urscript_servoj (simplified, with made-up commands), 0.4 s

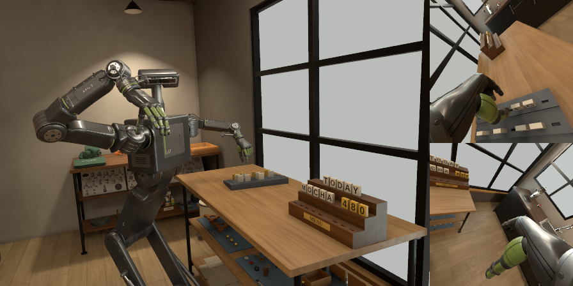R joints 43 109 2 118 111 -89 27, 301 -387 467, 0 0 -100, 100 0 0, 96, tips 15 -12 123, 21 106 124, 4 106 125, -13 107 122, -28 104 102. L joints 88 127 -100 98 130 -63 -77, 200 566 167, 8 -2 -100, -82 56 -7, 18, tips 15 -24 124, 15 -70 125, 7 -43 74, -10 -41 66, -21 -39 60. Torso joints 451. Base. Camera 956 -1159 566, -48 86 -15, 88 48 -6
right: servoj([0.7549, 1.9041, 0.0395, 2.0580, 1.9357, -1.5470, 0.4714])
right: rq_move(0)
right: set_thumb([0.015, -0.012, 0.123])
right: set_index([0.021, 0.106, 0.124])
right: set_middle([0.004, 0.106, 0.125])
right: set_ring([-0.013, 0.107, 0.122])
right: set_little([-0.028, 0.104, 0.102])
left: servoj([1.5359, 2.2122, -1.7387, 1.7129, 2.2695, -1.0927, -1.3525])
left: rq_move(206)
left: set_thumb([0.015, -0.024, 0.124])
left: set_index([0.015, -0.070, 0.125])
left: set_middle([0.007, -0.043, 0.074])
left: set_ring([-0.010, -0.041, 0.066])
left: set_little([-0.021, -0.039, 0.060])
set_torso([0.451])
set_base([0.000, 0.000, 0.0000])

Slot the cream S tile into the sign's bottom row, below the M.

right: servoj([0.7548, 1.9035, 0.0388, 2.0582, 1.9344, -1.5466, 0.4711])
left: servoj([1.6400, 2.1746, -1.9837, 1.4977, 2.3140, -1.2630, -1.7494])
left: rq_move(207)
left: set_ring([-0.010, -0.041, 0.065])
set_base([0.000, 0.000, 0.0001])
